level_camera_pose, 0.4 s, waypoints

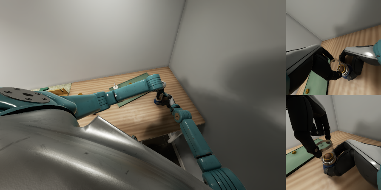R 120 581 383, -71 58 41, 51 0 86, 49, tips 15 13 125, 22 74 126, 4 78 125. L 114 515 385, -1 100 0, -47 0 -88, 27, tips 15 -17 124, 16 -73 125, 6 -44 63. Base. Head 30 54. Camera 605, 0 81 59, 100 0 0
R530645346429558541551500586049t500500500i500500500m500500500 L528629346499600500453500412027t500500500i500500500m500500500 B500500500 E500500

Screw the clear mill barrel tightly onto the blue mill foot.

R530645346429558541551500586034t501531493i499479494m500491498 L529629346500600500402500480012t501485498i502515497m500500499
